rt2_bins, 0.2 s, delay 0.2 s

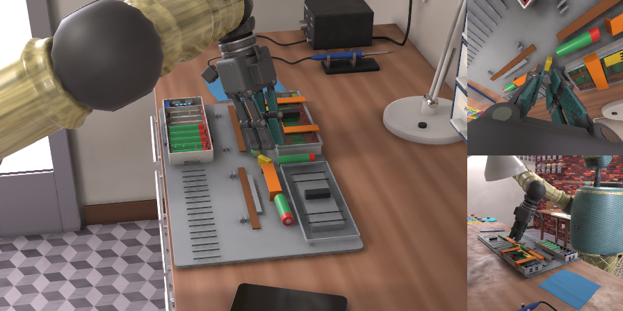R 730 106 68, 26 -29 -92, 76 65 1, 15. Camera 619 -1033 713, 4 86 -51, 100 -6 -2

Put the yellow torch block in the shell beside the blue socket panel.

0 128 128 122 128 128 128 221
